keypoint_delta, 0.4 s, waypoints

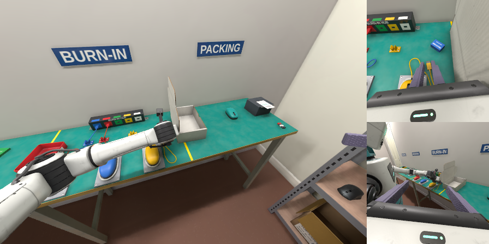R 311 164 110, -90 18 39, 43 26 86, 128. L -124 459 450, -25 73 64, 91 -4 41, 23. Camera 1278, 0 63 78, 100 0 0

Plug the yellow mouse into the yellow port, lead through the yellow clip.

R500500499499500502500500501 L500501499479501490521499508
